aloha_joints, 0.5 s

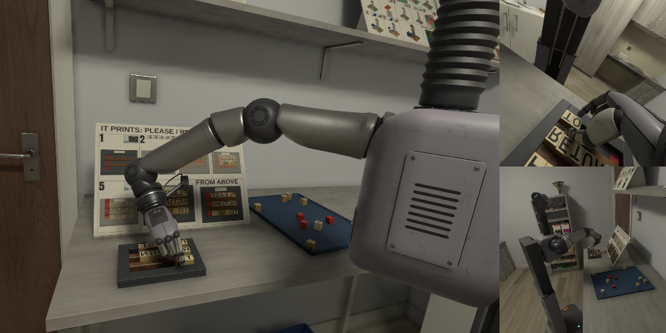R joints 99 -10 18 46 4 -92 -119, 457 -3 31, -24 -26 -93, -79 61 3, 15, tips 12 21 104, 12 58 105, 5 38 52, -8 36 47. Torso joints 821. Base. Camera 74 439 379, 46 -86 -23, -86 -49 10
[1.734, -0.168, 0.322, 0.799, 0.076, -1.609, -2.070, 0.18, 0.012, 0.021, 0.104, 0.012, 0.058, 0.105, 0.005, 0.038, 0.052, -0.008, 0.036, 0.047, 0.821, 0.000, 0.000, 0.000]

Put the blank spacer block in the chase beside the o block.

[1.852, -0.131, 0.336, 0.953, 0.069, -1.580, -2.099, 0.22, 0.012, 0.018, 0.104, 0.012, 0.058, 0.105, 0.005, 0.037, 0.054, -0.008, 0.035, 0.049, 0.821, 0.000, 0.000, 0.000]
